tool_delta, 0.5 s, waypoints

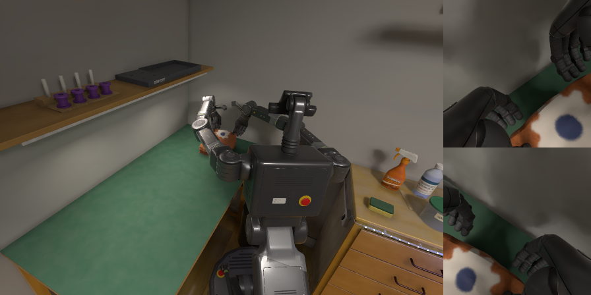R 140 686 1311, -40 87 -29, 21 39 90, 35, tips 15 22 124, 21 72 125, 4 72 125, -12 72 122, -28 74 109. L 18 686 1353, -1 98 -21, -43 -20 -88, 35, tips 15 -22 124, 21 -72 125, 4 -72 125, -12 -72 122, -28 -74 109. Base. Camera 776, 4 52 85, 100 -8 0

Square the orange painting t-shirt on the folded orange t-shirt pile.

R492474457493496496499t500500500i500500500m500500500r500500500l500499500 L499512458503499502499t500499500i500500500m500499500r500500500l500500500 B500500500
